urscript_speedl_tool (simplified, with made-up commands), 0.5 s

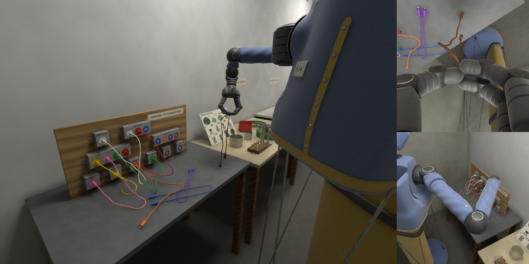R 187 268 1131, -6 91 -40, 98 12 12, 0, tips 0 -11 159, 15 5 159, -15 4 161. Base. Camera 610, 0 31 95, 100 0 0

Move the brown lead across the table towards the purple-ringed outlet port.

speedl(in_tool([0.168, 0.055, 0.089, -0.17, 0.27, -0.49]), a=5)
rq_move(255)
set_thumb([0.000, 0.000, 0.000])
set_index([0.000, 0.000, 0.000])
set_middle([0.000, 0.000, 0.000])
set_base([0.000, 0.000, 0.000])
